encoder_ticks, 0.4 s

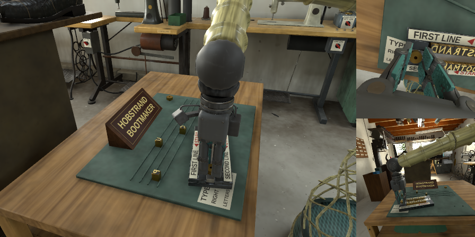R joints 101 -3 73 90 -79 -74 -88, 620 297 66, 1 -3 -100, -5 -100 3, 23. Torso joints 499. Base. Camera 585 729 432, 22 -84 -50, -97 -25 0
3196,2010,2876,3069,1150,1203,1051,23,499,0,0,2048

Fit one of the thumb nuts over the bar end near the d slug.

3235,1947,2824,3023,1198,1162,1576,21,500,0,0,2048
